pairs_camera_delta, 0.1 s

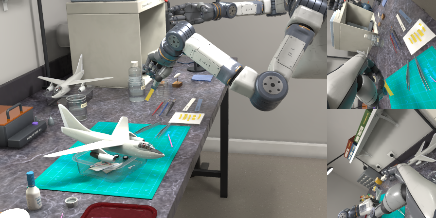R 82 -327 1531, -25 29 -92, -97 -5 25, 96, tips 15 -12 123, 21 106 124, 4 106 125, -13 107 122, -28 104 102. L -33 -59 1330, -48 82 33, -3 36 -93, 0, tips 17 -39 106, 19 -51 108, 6 -45 63, -10 -43 56, -22 -42 51. Camera 505, -4 -95 -32

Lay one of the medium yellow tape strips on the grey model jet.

R: position x=+0 y=+0 z=+0 | L: position x=-23 y=+11 z=-38 rotation rx=-5.1 ry=+0.7 rz=-3.7 thumb thumb_x=+0 thumb_y=-3 thumb_z=-2 index index_x=+1 index_y=+4 index_z=-3 middle middle_x=+0 middle_y=+1 middle_z=+1 ring ring_x=+0 ring_y=+0 ring_z=+0 little little_x=+0 little_y=+0 little_z=+1
